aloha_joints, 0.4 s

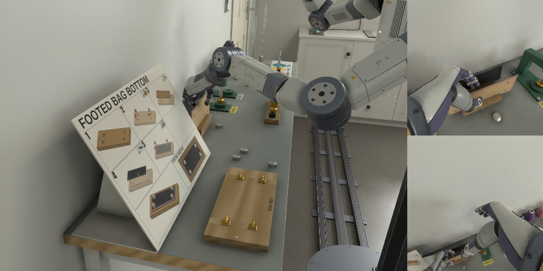R joints 39 64 4 116 -113 84 -91, 544 -362 459, 49 66 -57, 75 -65 -11, 96, tips 15 -12 123, 21 106 124, 4 106 125, -13 107 122, -28 104 102. L joints 52 8 -56 72 39 -56 48, 650 -87 102, -8 -42 -91, -98 19 -1, 26, tips 15 -26 124, 24 -68 125, 6 -67 125, -10 -41 66, -21 -39 59. Torso joints 781. Base. Camera 576 1036 515, 5 -90 -43, -100 -6 2
[0.910, 0.144, -0.983, 1.265, 0.673, -0.979, 0.834, 0.27, 0.015, -0.026, 0.124, 0.024, -0.068, 0.125, 0.006, -0.067, 0.125, -0.010, -0.041, 0.066, -0.021, -0.039, 0.059, 0.681, 1.112, 0.062, 2.033, -1.971, 1.462, -1.586, 1.00, 0.015, -0.012, 0.123, 0.021, 0.106, 0.124, 0.004, 0.106, 0.125, -0.013, 0.107, 0.122, -0.028, 0.104, 0.102, 0.781, 0.000, 0.000, 0.000]

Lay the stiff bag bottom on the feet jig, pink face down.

[0.911, 0.144, -0.983, 1.265, 0.673, -0.979, 0.834, 0.12, 0.015, -0.033, 0.124, 0.024, -0.060, 0.125, 0.006, -0.058, 0.125, -0.010, -0.041, 0.066, -0.021, -0.039, 0.060, 0.682, 1.112, 0.062, 2.032, -1.971, 1.462, -1.586, 1.00, 0.015, -0.012, 0.123, 0.021, 0.106, 0.124, 0.004, 0.106, 0.125, -0.013, 0.107, 0.122, -0.028, 0.104, 0.102, 0.781, 0.000, 0.000, 0.000]
